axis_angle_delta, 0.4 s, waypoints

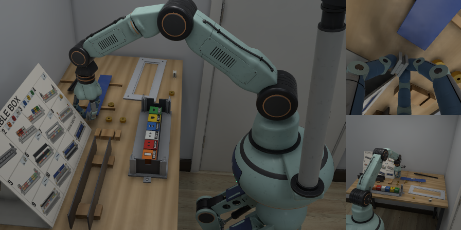R 576 -127 840, 0 0 -100, -100 -5 0, 10, tips 0 -20 148, 7 6 147, -7 6 147. Base. Camera 281 896 1620, -1 -80 -59, -100 -3 6

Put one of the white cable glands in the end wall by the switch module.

position: -1.9 2.1 5.6; rotation: 0.00 -0.01 1.00 21.9; gripper: 0.0; thumb: 0.0 1.2 -0.6; index: -0.2 -0.7 -0.2; middle: 0.3 -0.8 -0.3
base: 0.0 0.0 0.0
